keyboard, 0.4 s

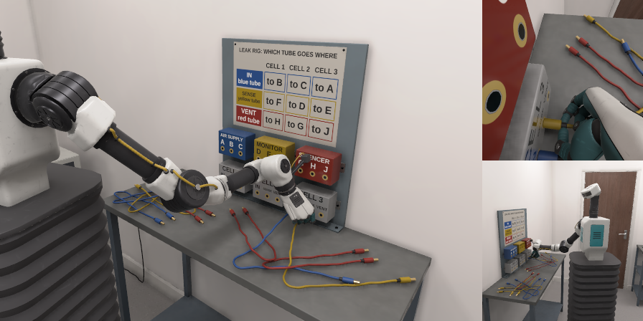R 212 592 1036, 16 81 56, 57 39 -72, 0, tips 15 37 106, 19 55 108, 7 44 63, -10 42 56, -22 41 51. Base. Camera 636, 0 36 93, 100 -1 0

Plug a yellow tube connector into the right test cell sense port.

> f2 w1 z14 thumb 0 -17 6 index -3 19 3 middle -1 0 11 ring 0 -2 6 little 0 -2 8
